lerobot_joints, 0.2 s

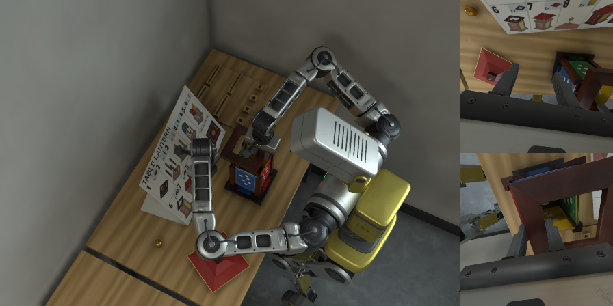R joints 110 12 -97 102 109 -84 -11, 355 24 207, 0 0 -100, 99 16 0, 30. L joints 98 47 -81 98 -82 104 -128, 450 220 238, 0 0 -100, 0 -100 0, 60. Torso joints 378. Base. Camera -67 761 1856, 28 -36 -89, -81 -59 -1
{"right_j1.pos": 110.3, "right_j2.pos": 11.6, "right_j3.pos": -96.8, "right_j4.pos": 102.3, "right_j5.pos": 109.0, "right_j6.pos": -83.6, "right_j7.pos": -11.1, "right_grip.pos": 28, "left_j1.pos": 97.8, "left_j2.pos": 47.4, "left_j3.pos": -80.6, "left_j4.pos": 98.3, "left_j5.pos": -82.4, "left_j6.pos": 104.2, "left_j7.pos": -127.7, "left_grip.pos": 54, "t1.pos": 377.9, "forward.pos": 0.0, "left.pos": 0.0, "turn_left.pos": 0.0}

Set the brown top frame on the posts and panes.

{"right_j1.pos": 110.1, "right_j2.pos": 11.8, "right_j3.pos": -96.9, "right_j4.pos": 102.6, "right_j5.pos": 108.6, "right_j6.pos": -83.3, "right_j7.pos": -10.6, "right_grip.pos": 0, "left_j1.pos": 97.8, "left_j2.pos": 47.4, "left_j3.pos": -80.6, "left_j4.pos": 98.4, "left_j5.pos": -82.4, "left_j6.pos": 104.1, "left_j7.pos": -127.7, "left_grip.pos": 54, "t1.pos": 378.0, "forward.pos": 0.1, "left.pos": 0.0, "turn_left.pos": 0.0}
